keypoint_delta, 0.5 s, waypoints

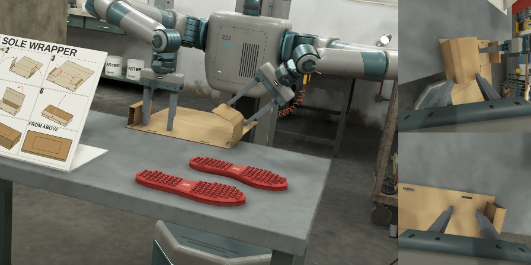R -78 443 1590, 0 100 0, -95 0 31, 70. L 169 376 1589, -64 74 21, -71 -67 23, 68. Base. Camera 1278, 3 27 96, 99 -12 0

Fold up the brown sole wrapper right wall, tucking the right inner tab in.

R500515500504499499496500502 L509526496515526496527510493 B500500500
